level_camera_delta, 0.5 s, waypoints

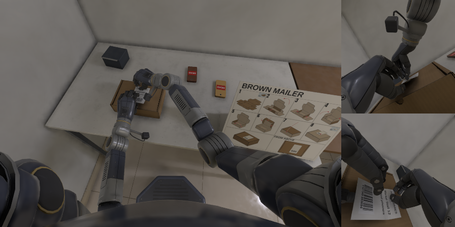R -161 591 503, -35 90 25, -72 -43 54, 8, tips 21 34 124, 21 56 125, 4 56 125, -13 58 122, -28 60 109. L -162 579 411, 10 57 82, -7 82 -56, 23, tips 15 -26 124, 20 -63 126, 4 -63 125, -12 -64 121, -28 -66 110. Base. Head 0 60. Camera 682, 0 87 50, 100 0 0

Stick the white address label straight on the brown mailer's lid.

R502510500500500499511t486489502i500500500m500500500r500500500l500500500 L485490455499500500497t500496500i500500500m500500500r500500500l500500500 B500500500 E500500
